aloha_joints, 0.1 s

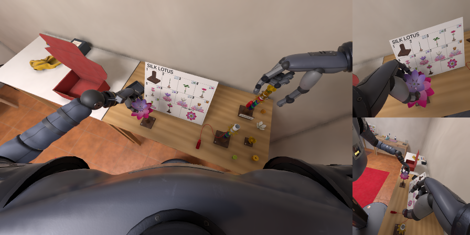R joints 3 67 23 129 120 -89 -6, 309 -255 508, -28 29 -91, 55 83 9, 35, tips 15 12 125, 15 81 126, 6 44 74, -10 40 66, -22 39 59. L joints 9 56 -34 118 49 -46 36, 438 190 231, -9 -36 -93, -97 24 0, 36, tips 16 -12 124, 15 -82 125, 6 -44 71, -10 -40 64, -22 -39 58. Torso joints 918. Base. Head 0 66. Camera 110 0 806, 41 0 -91, 0 -100 0
[0.155, 0.981, -0.593, 2.059, 0.850, -0.804, 0.629, 0.38, 0.016, -0.012, 0.124, 0.015, -0.082, 0.125, 0.006, -0.044, 0.071, -0.010, -0.040, 0.064, -0.022, -0.039, 0.058, 0.057, 1.162, 0.401, 2.254, 2.094, -1.547, -0.098, 0.37, 0.015, 0.012, 0.125, 0.015, 0.081, 0.126, 0.006, 0.044, 0.074, -0.010, 0.040, 0.066, -0.022, 0.039, 0.059, 0.918, 0.000, 0.000, 0.000, 0.001, 1.150]

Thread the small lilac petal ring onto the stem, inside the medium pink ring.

[0.147, 0.970, -0.601, 2.039, 0.841, -0.787, 0.618, 0.35, 0.015, -0.014, 0.124, 0.015, -0.081, 0.125, 0.006, -0.044, 0.072, -0.010, -0.040, 0.064, -0.021, -0.039, 0.058, 0.057, 1.162, 0.401, 2.254, 2.094, -1.547, -0.098, 0.36, 0.015, 0.012, 0.125, 0.015, 0.081, 0.126, 0.006, 0.044, 0.075, -0.010, 0.040, 0.066, -0.021, 0.039, 0.059, 0.918, 0.000, 0.000, 0.000, 0.003, 1.150]
